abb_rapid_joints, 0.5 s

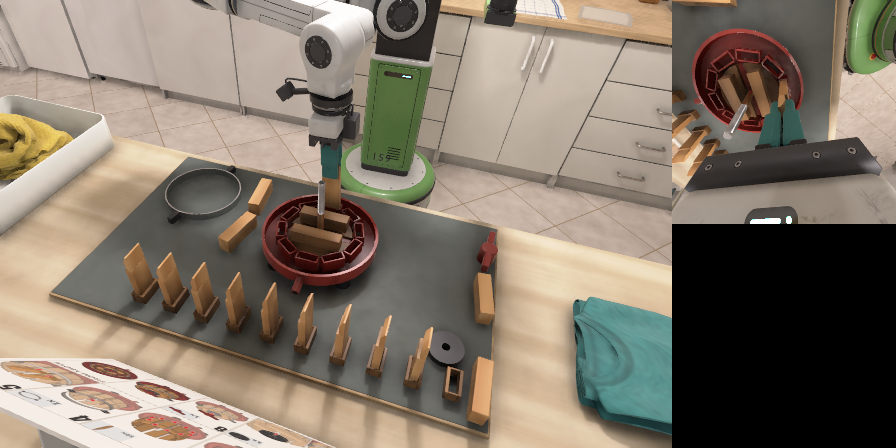R joints 71 97 -86 144 99 -84 -15, 679 -44 155, 0 5 -100, -100 5 0, 7. Torso joints 382. Base. Camera 1292 97 614, -71 -15 -69, -24 97 5
MoveAbsJ [71.4,97.4,-85.6,143.7,98.8,-84.2,-14.6], vmax, fine, tool0;
g_MoveTo 6.8;
Set_torso [382.2];
Set_base [0.0,0.0,0.0];

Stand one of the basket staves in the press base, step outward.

MoveAbsJ [69.4,97.3,-88.3,144.1,96.2,-84.8,-12.6], vmax, fine, tool0;
g_MoveTo 0.1;
